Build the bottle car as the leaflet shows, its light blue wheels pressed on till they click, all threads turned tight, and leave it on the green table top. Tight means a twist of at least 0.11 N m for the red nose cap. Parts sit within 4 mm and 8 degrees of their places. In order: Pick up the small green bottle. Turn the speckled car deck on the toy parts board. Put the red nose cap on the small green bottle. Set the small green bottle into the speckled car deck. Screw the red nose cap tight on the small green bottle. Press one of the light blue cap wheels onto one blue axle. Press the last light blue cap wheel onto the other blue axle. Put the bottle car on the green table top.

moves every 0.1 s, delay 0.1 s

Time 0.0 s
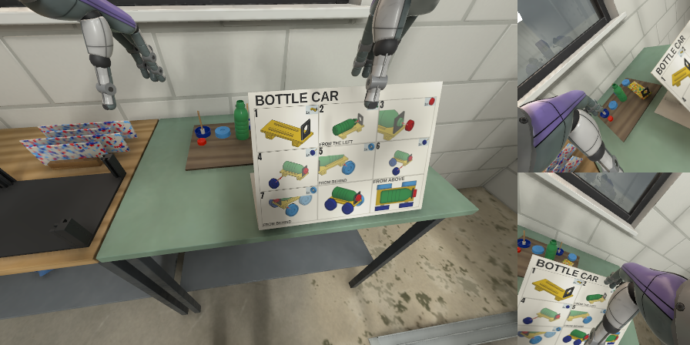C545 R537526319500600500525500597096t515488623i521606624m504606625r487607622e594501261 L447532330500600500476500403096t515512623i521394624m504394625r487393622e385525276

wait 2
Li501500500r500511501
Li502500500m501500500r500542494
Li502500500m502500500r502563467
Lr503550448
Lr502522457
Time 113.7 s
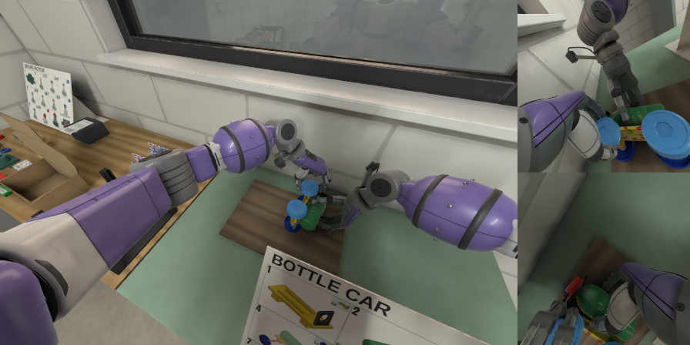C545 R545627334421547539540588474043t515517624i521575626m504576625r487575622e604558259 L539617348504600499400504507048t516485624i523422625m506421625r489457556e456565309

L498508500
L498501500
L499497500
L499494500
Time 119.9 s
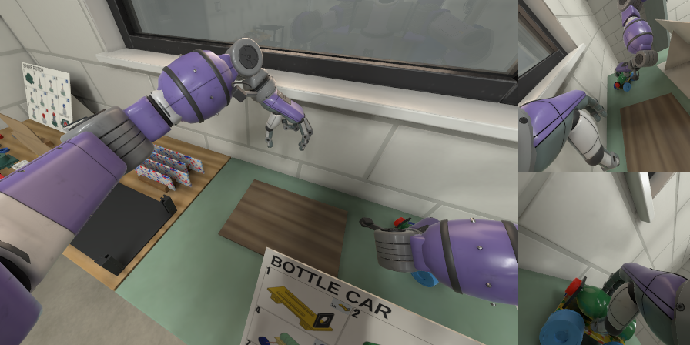C545 R608623306547587511580452536048t515514624i520577626m505577625r487576622e609546255 L516578353503600498400503508068t515495624i524411626m506412625r490460566e438548312

Rt500499500i500503500m500503500r500503500
Rt500492500i500508500m500508500r500508500
Rt500492500i500508500m500509500r500508500
Rt500495500i500505500m500505500r500505500
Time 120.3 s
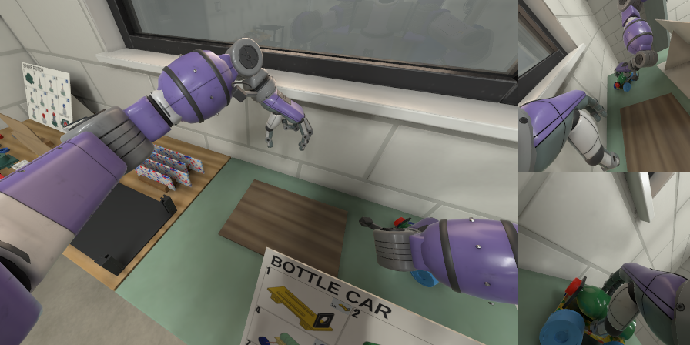C545 R608623306548587511580452536058t515510624i520583626m505583626r487583622e609546255 L516578353503600498400503508068t515495624i524411626m506412625r490460566e438548312

Rt500499500m500501500
Rt500501500
R498496499
R496488499
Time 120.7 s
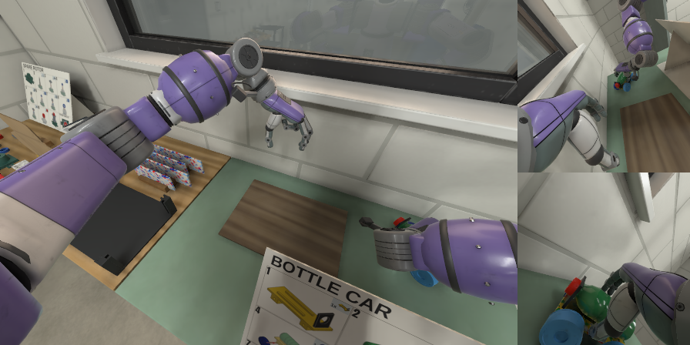C545 R608623306548587511580452536063t514508624i521586626m504586626r487586622e609546255 L516578353503600498400503508068t515495624i524411626m506412625r490460566e438548312

R495479498
R495471497
R506465495500499500500e511478485
R522460493e517472472
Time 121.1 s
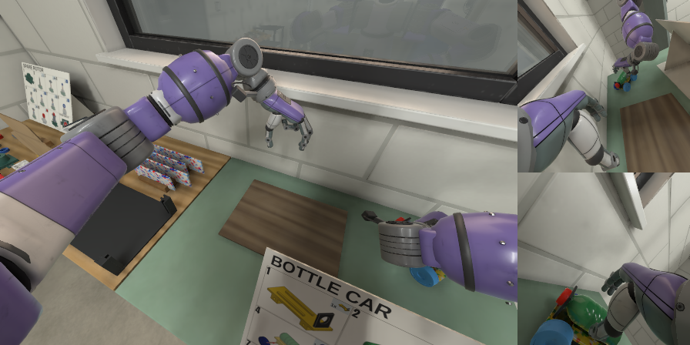C545 R607611305547587511580452536063t514508624i521586626m505586626r487586622e612540251 L516578353503600498400503508068t515495624i524411626m506412625r490460566e438548312

R534459491e520473460
R537461490e519484453
R534463491e515491454
R528469492
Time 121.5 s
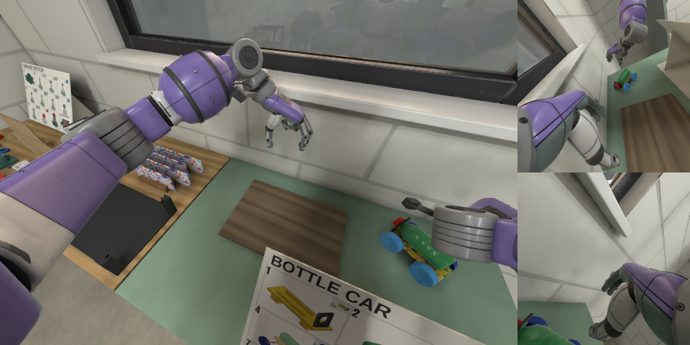C545 R621595301547588511580452537063t514508624i521586626m504586626r487586622e620532233 L516578353503600498400503508068t515495624i524411626m506412625r490460566e438548312

R519479496
R508492498
R501499500
hold
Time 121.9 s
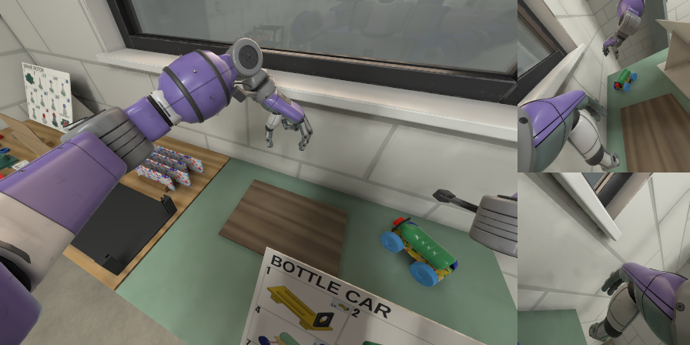C545 R626590300547587512580452537063t514508624i520586626m504586626r487586622e622531226 L516578353503600498400503508068t515495624i524411626m506412625r490460566e438548312

hold
R500500500
hold
hold
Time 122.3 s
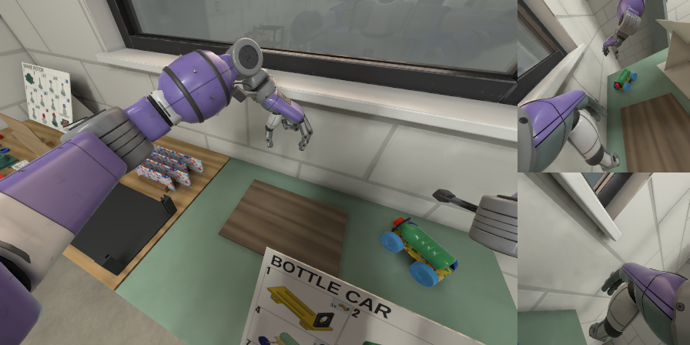C545 R626589300547587512580452537063t514508624i520586626m504586626r487586622e622531226 L516578353503600498400503508068t515495624i524411626m506412625r490460566e438548312

hold
hold
hold
hold
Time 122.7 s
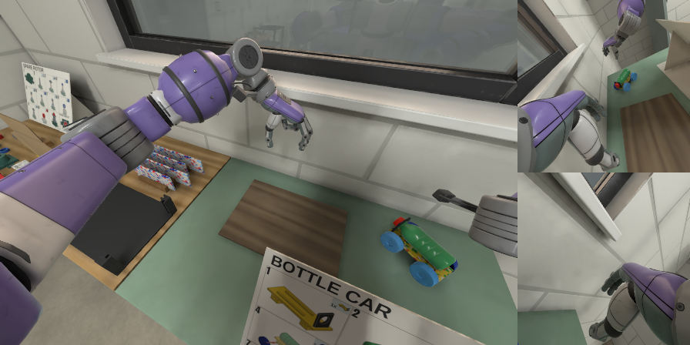C545 R626589300547587512580452537063t514508624i520586626m505586626r487586622e622531226 L516578353503600498400503508068t515495624i524411626m506412625r490460566e438548312

done
